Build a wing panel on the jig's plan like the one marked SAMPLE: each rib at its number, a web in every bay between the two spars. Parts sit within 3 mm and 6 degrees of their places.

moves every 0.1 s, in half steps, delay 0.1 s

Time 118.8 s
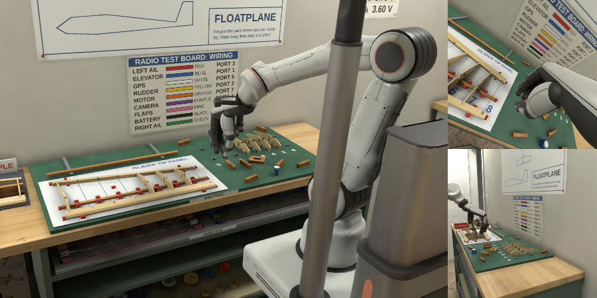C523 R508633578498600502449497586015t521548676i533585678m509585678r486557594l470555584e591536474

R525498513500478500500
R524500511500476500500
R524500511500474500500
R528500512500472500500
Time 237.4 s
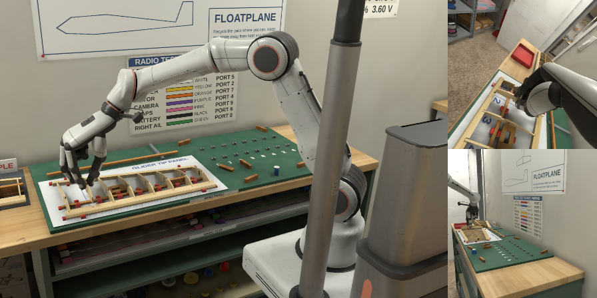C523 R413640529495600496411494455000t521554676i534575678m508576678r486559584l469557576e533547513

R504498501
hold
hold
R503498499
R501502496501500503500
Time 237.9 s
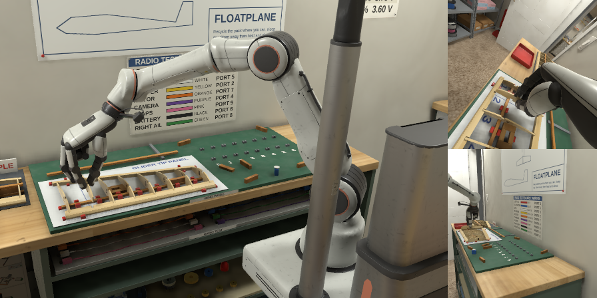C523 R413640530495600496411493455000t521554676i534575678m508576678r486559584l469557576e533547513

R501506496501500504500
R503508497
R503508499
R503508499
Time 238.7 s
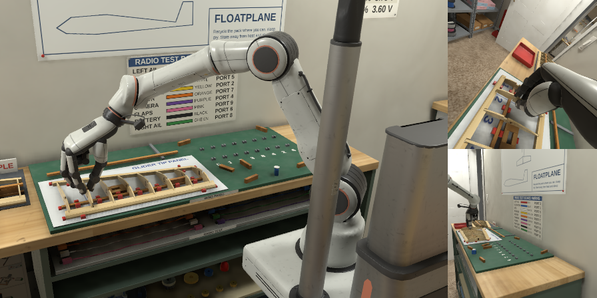C523 R413644529493600496411492455000t521554676i534575678m508576678r486559584l469557576e533547513

R503508499
R503508499
R503508499
R503506499
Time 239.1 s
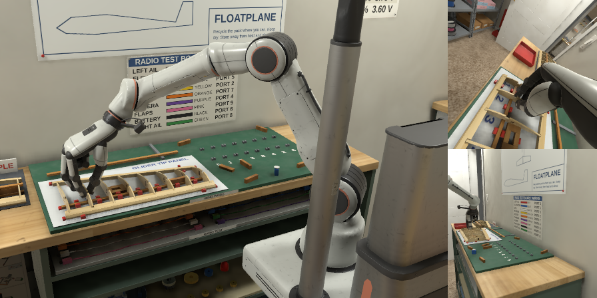C523 R412647529493600496411492455000t521554676i534575678m508576678r486559584l469557576e532547513

hold
hold
Rt501504499m500499500
R502494501t500502500i500499500
Rt500499500i500501500m500501500
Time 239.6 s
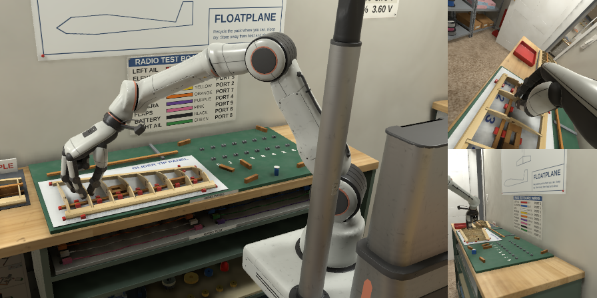C523 R412647529493600496411492455001t521554677i534575679m509576678r486559584l469557576e532548513

R504492501t500499500i500501500
R504490499t500498500i500502500m500502500
R504482499t500498500i500503500m500503500
R509468503t500496500i500505500m500505500r500500501
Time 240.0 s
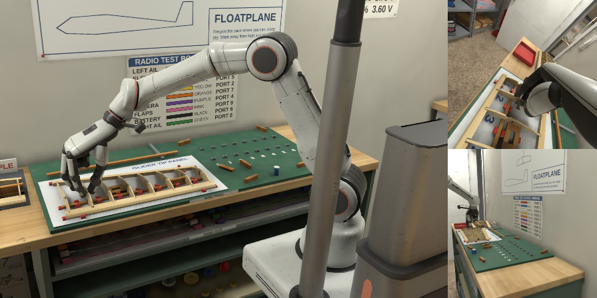C523 R413644529493600496411492455005t521552676i534578679m509579678r486559584l469557576e533547513

R521458512t500496500i500508500m500506500r500498504l501498503
R551462529500498500500r500497505l501498504
R578474543r500497505l501498504
R594486553500498500500r500500503
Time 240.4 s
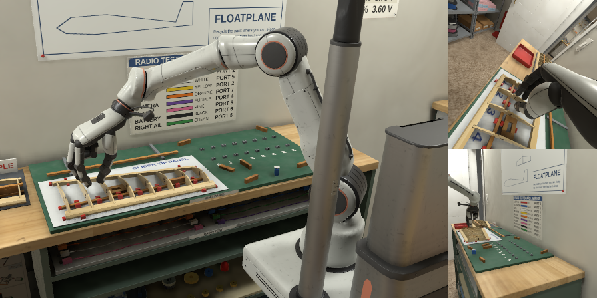C523 R425637536492600496412491454015t521548676i534585679m509584678r486556590l470555581e541543512

R595494555501496498500r500500503l500500503
R595498555r500500503
R593498555499496496500r500500503l500500502
R595500555499494496500l500500502
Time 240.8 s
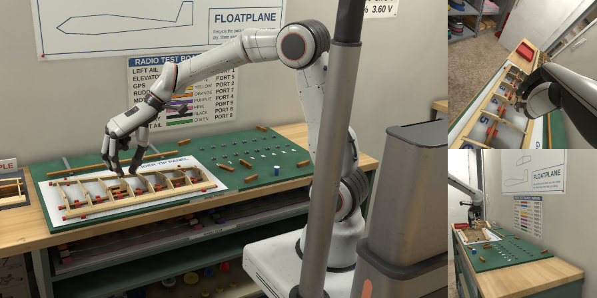C523 R445637548492600496413491452015t521548676i534585679m509584678r486556593l470555583e552539512

R595500555501494496500
R596500553502496494500
R596500553500496494500
R597500556499496496500
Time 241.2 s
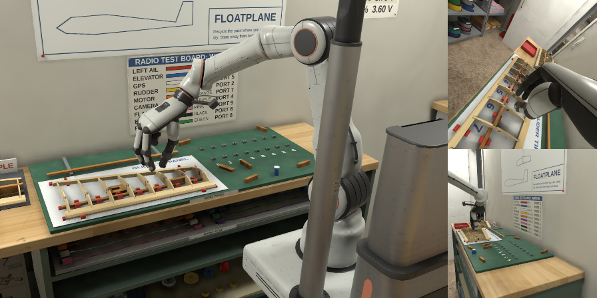C523 R466637560493600497414492449015t521548676i534585679m509584678r486557594l469555585e559537513

R596500558501496496500
R595500555501496496500
R595502555500496494500
R595500555500494494500
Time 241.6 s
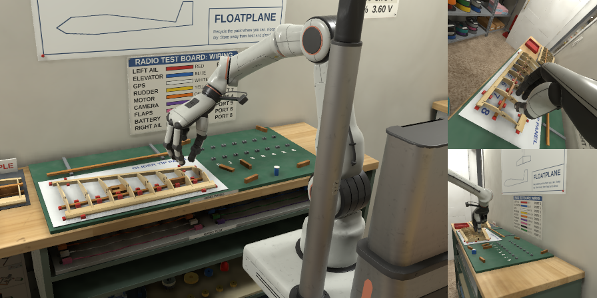C523 R484637571493600497416493447015t521548676i534585679m509584678r486557594l469555585e564536514

R595500555
R597502556501496496500
R595502555501496496500
R592504557499496496500
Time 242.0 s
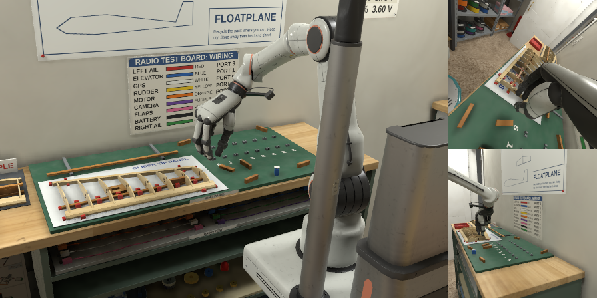C523 R505637583494600498417494444015t521548676i534585679m509584678r486557594l469555585e568537518

R590506556500496494500
R588516551
R577526545501498496500
R553532530
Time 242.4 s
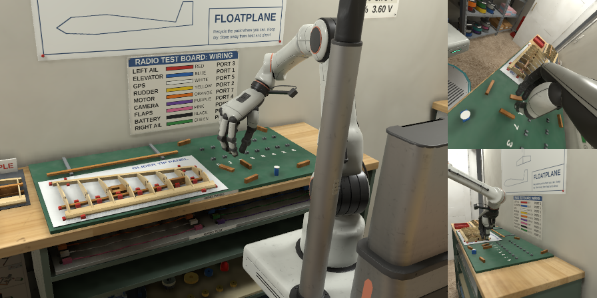C523 R524641595495600498418495443015t521548676i534585679m509584678r486557594l469555585e570539525

R527530514
R509518503
hold
hold
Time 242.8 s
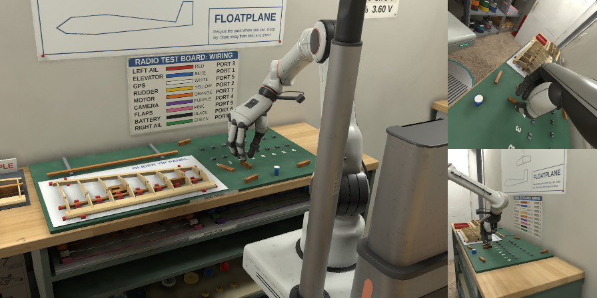C523 R526644596496600498418496443015t521548676i534585679m509584678r486557594l469555585e570540528

hold
hold
hold
R501500498
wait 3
R501504498t500497500i500503499m500504499
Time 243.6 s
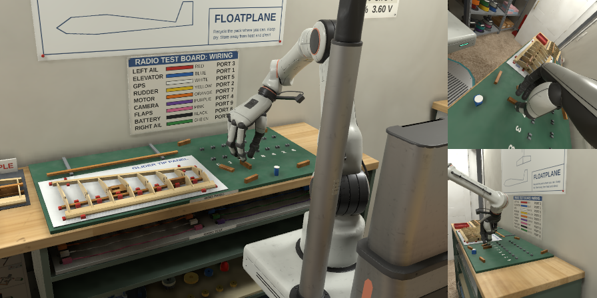C523 R526645596497600499418496443015t521548676i534585679m509584678r486557594l469555585e570540528

R501510496
R501514496m500503500
R503512499
R503512499
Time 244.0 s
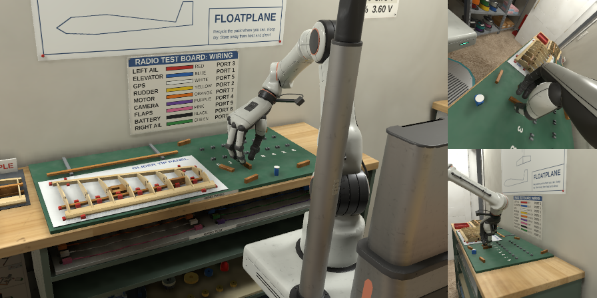C523 R526647596497600498418496442021t521545677i534588678m509588678r486557594l469555585e570541529

R501512498500502500500
R501512498
R501510498501500498500
R501506498
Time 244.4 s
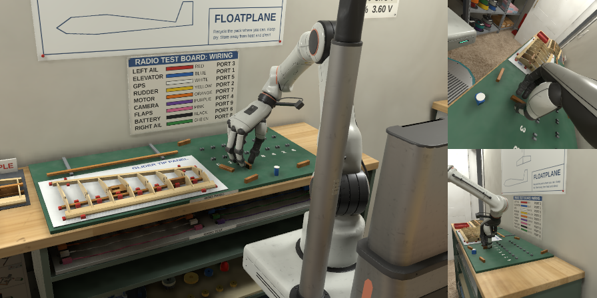C523 R526650596497600498418497443021t521545677i534588678m509588678r486557594l469555585e570541530

hold
hold
Rt501503500i500498500m500497500
Rt501505500i500496500m500495500
Rm500495500
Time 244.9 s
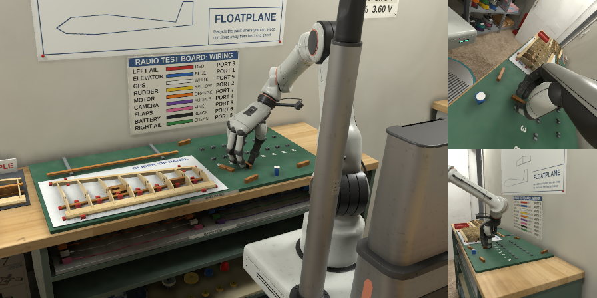C523 R526651596498600498418497443017t521547677i534586678m509586678r486557594l469555585e570541530

Rt500505500i500496500m500495500
Rt500504500i500496500m500495500
Rt500504500i500496500m500495500
Rt500504500i500496500m500495500
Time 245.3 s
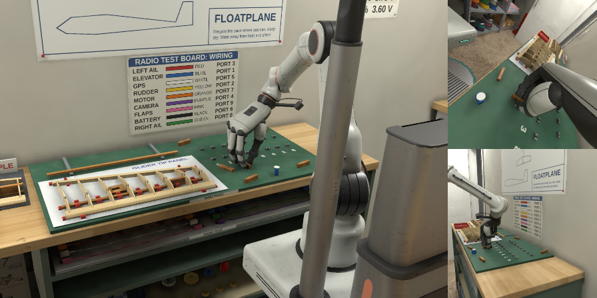C523 R526651596498600498418497443007t522552677i534581678m509580679r486557594l469555585e570541530

Rt500502499i499500500m500499499
Rt500505498i499499499m500498498r500501497l501501497
Rr500500496l501501496
Rt500506499i500497499m500497499r500500496
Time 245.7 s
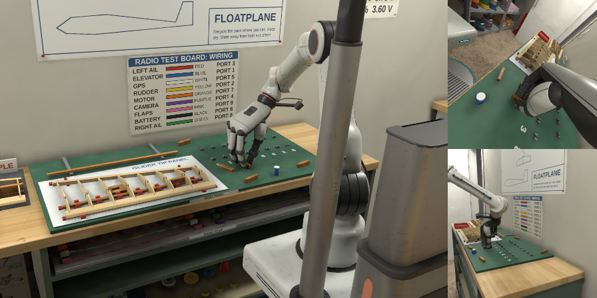C523 R526651596498600498418497443006t522553676i534582678m509579678r486557590l470556581e570541530

Rr500500496l501501496
Rr500500496
R503494499m500496499r499501496l500501497
R503490499
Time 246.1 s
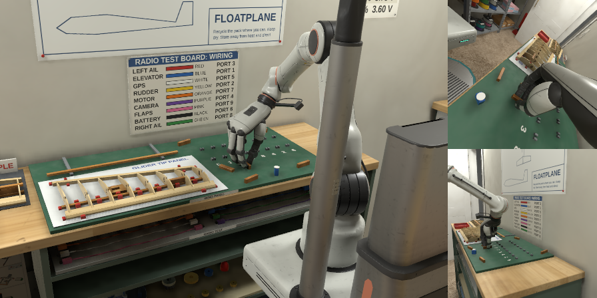C523 R526650596498600498418497443006t522553677i534581678m509580678r486557586l470557578e570541530

R500486500
R500486500r500502498l500500499
R501488498
hold
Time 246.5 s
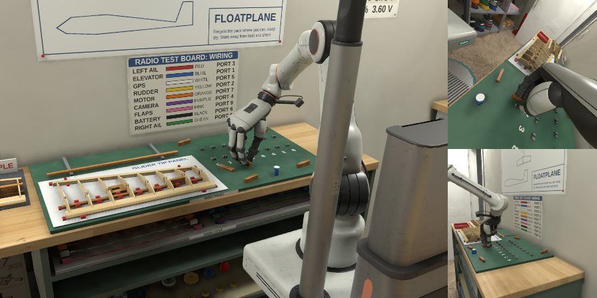C523 R526648596498600499418497443006t522553677i534581678m509579679r486559584l469557577e570541529

R501496498
hold
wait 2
R499480497
R492458493
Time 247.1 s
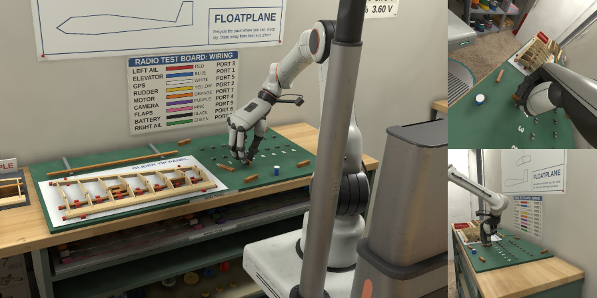C523 R526647596498600498418497443006t522553677i534581678m509579679r486559584l469557576e570540528

R471444479
R449446465
R430458452
R418474445
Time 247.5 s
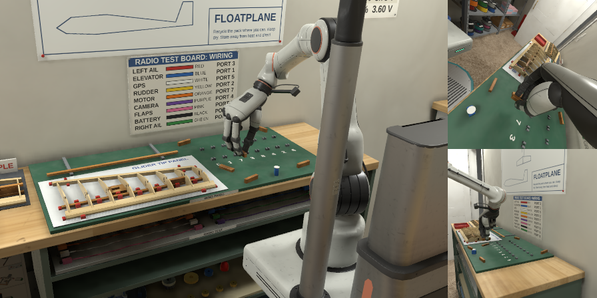C523 R518636590498600499418498443006t521553677i534581678m509579679r486559584l469557576e569537520

R415488442
R415496442499502502500
R418498443499512504500
R427498448499522504500
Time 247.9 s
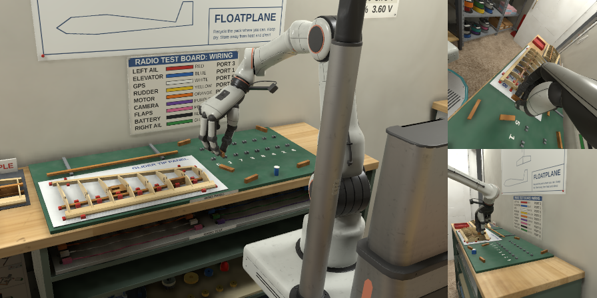C523 R499634578499600499417498444006t521553677i534581678m509579679r486559584l469557576e567536514

R441496458501530504500
R453498466501534503500
R458498468501536503500
R458498470501538504500
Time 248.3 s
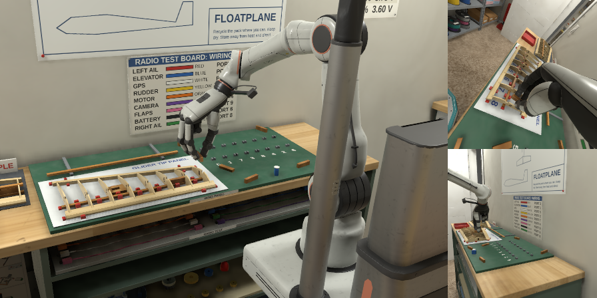C523 R485634568499600499405498467006t521553677i534581678m509579679r486559584l469557576e569534505

R460498471502538505500
R460498471503536503500
R460498471504536501500
R459498472502536501500
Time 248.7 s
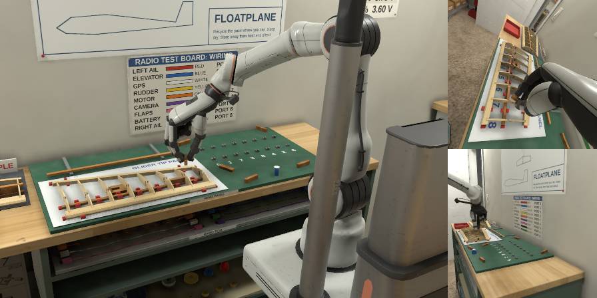C523 R476634563498600500400498491006t521553677i534581678m509579679r486559584l469557576e573533497

R461498471501536503500
R460498471503536503500
R460498471503534503500
R463498474501532503500
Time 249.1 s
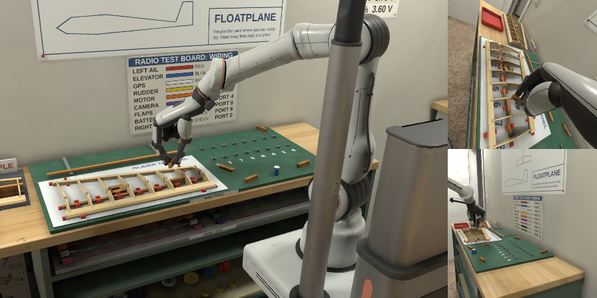C523 R467634557498600501402498518006t521553677i534581678m509579679r486559584l469557576e576533494

R466498477502530501500
R466498477502528501500
R468498476501526503500
R470498477501524503500
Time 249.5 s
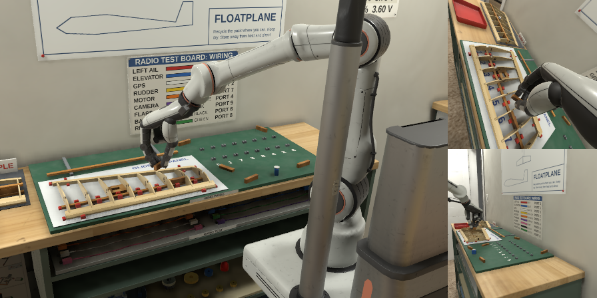C523 R458634551499600501409498542006t521553677i534581678m509579679r486559584l469557576e576533494

R468498476502526501500t501506498i500499500m499496498
R466500475500528500500
R463500474500530500500
R461500473500532500500
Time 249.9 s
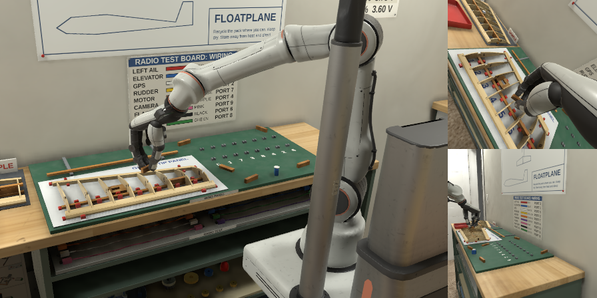C523 R450634546499600502421498561006t522553677i534582678m508579678r486559584l469557576e571533495

R457502472500536500500
R457504472503534499500
R451510465503530499500
R447518464500526500500
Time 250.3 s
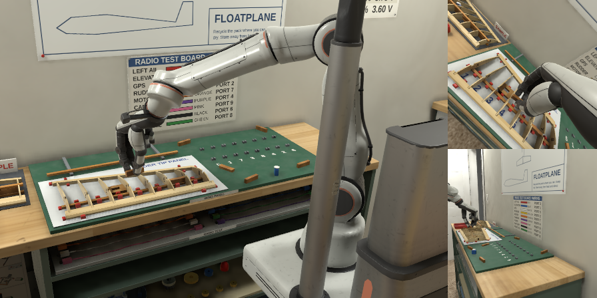C523 R441634540499600503437497577006t522553677i534582678m508579678r486559584l469557576e560535497

R459524472500516500500
R478524484
R494514494
hold
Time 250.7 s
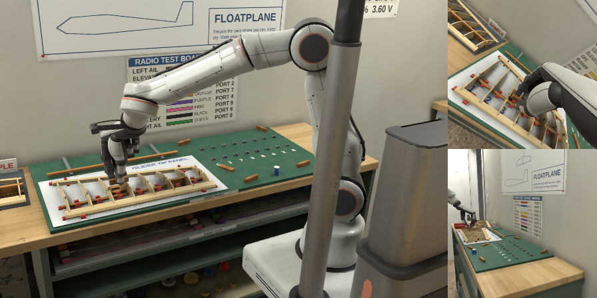C523 R433639535500600503445497583006t522553677i534582678m508579678r486559584l469557576e551537497

hold
hold
hold
hold
R504498501
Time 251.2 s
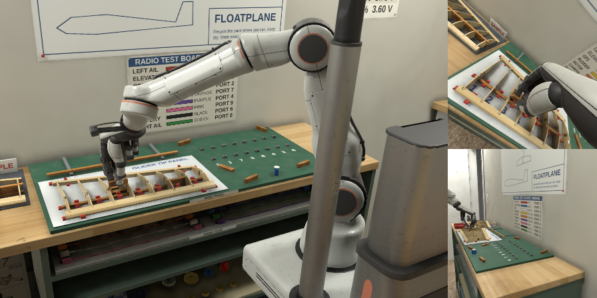C523 R433639535500600503444497583006t522553677i534582678m508579678r486559584l469557576e551537497

Ri499497499m500497498
hold
hold
R503502499503498503500
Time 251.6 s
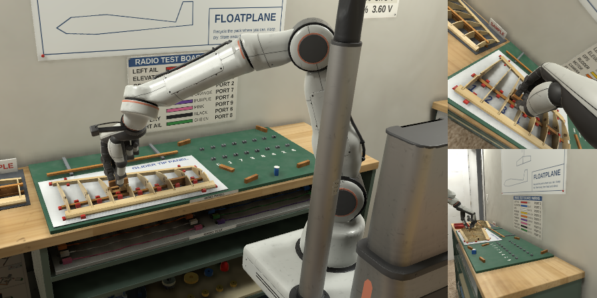C523 R434639535500600503444497583006t522553677i534582678m509579678r486559584l469557576e552537497

R505506498507498509500
R508508496507498509500
R505508498
R503510499
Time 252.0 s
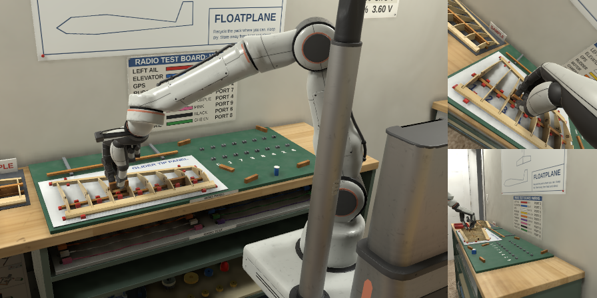C523 R434641535495600507443491582006t522553677i534582678m509579678r486559584l469557576e553536496

R503510499
R503508499
R502508501
R502510501
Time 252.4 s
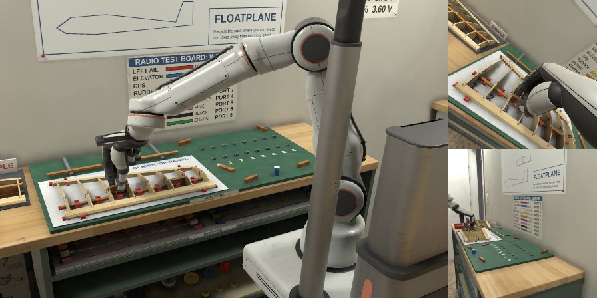C523 R434643535495600507443491582006t522553677i534582678m509579678r486559584l469557576e552536496

R502510501t500506498m500498499
R502508501
R502508501
R502506501
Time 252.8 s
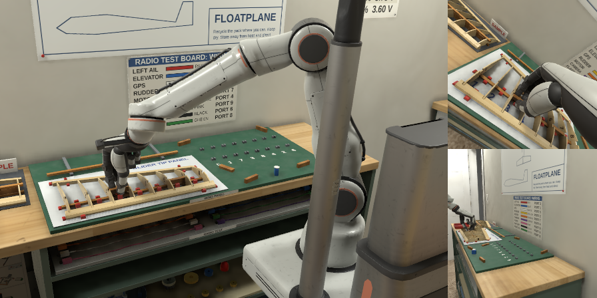C523 R434646535495600507443491582006t522553676i534582678m509579678r486559584l469557576e551537496

hold
hold
R504498499
hold
Rt500503500i500499500m500499500
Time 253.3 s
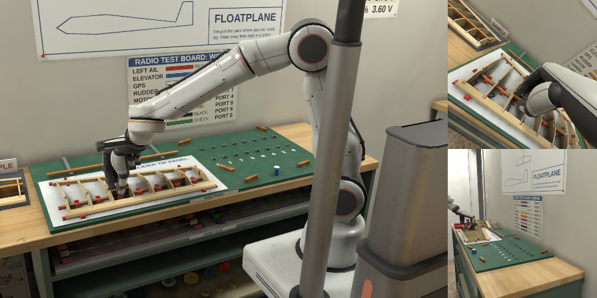C523 R434646535495600507443491582006t522553676i534582678m509579678r486559584l469557576e551537496

Rt501500500i500499500m500499500
R502496501t500499500i500501500m500501500
R502494501t500498500i500502500m500502500
R502490501t500498500i500503500m500503500
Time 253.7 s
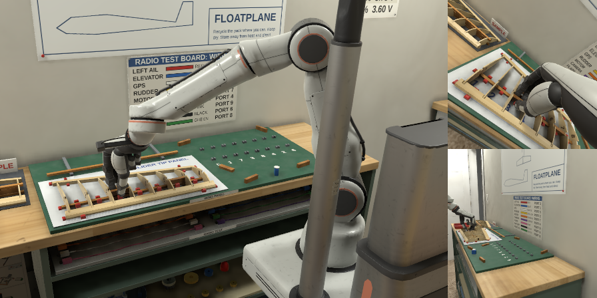C523 R434646535495600507443491582008t522551677i534582678m509580678r486559584l469557576e552537496

R500488500t500497500i500503500m500503500
R504476501t500494500i500505500m500507500r500499503l500500502
R508460503r500497505
R528454510502498501500i500502500r500497505l500499502
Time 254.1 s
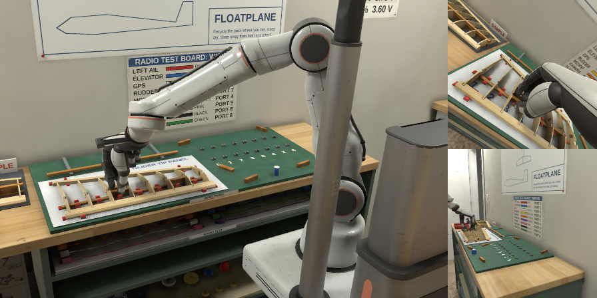C523 R434642535495600507443491582018t522547677i534587678m509586678r486558585l469557577e554536496

R560462524500494500500r500498504l500500502
R583474536497488501500r500500503l500500502
R592486539497482501500r500500503l501500502
R595494538500478500500l501500502
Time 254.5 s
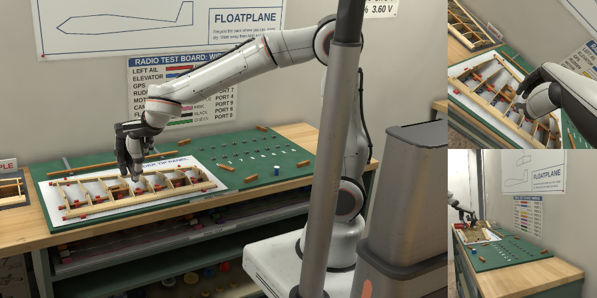C523 R448635541494600507438491578022t522545677i534588678m509588678r486556591l469557580e572533495

R594496540501476498500r500501502l501500502
R586496537499478497500r500501502l500500502
R577498534499482497500l500500502
R569498531501484498500l500499502
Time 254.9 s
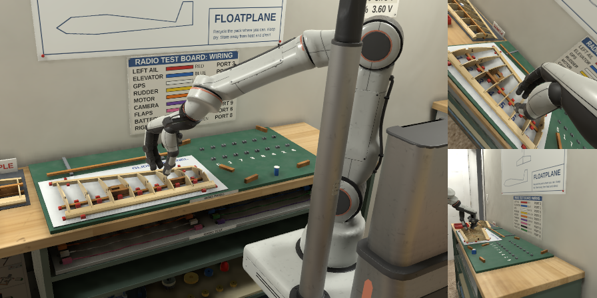C523 R469635549493600505424492565022t522545677i534588678m509588678r486557594l469557583e588534488

R561498526501484498500
R557500525499486497500
R557500525499486497500
R557500525499486497500
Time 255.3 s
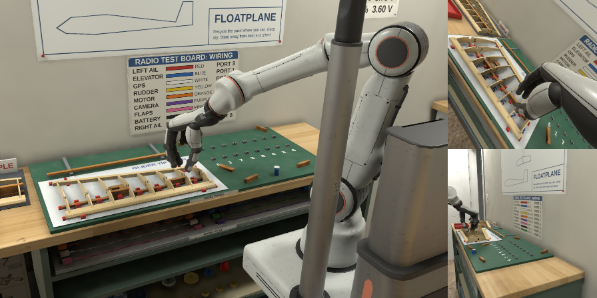C523 R482635555493600504417492555022t522545677i534588678m509588678r486557594l469556584e593536481

R557500525501486498500
R558500527501484498500
R565500527499482497500
R571500532499480497500
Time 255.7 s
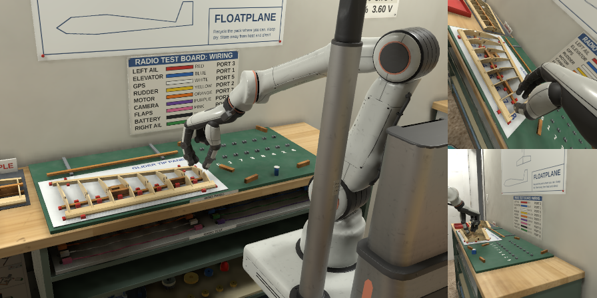C523 R495635560493600503411493545022t522545677i534588678m509588678r486557594l469556584e593537474

R581502535499478497500
R586502537499476497500
R590500539499476496500
R595502543498474495500
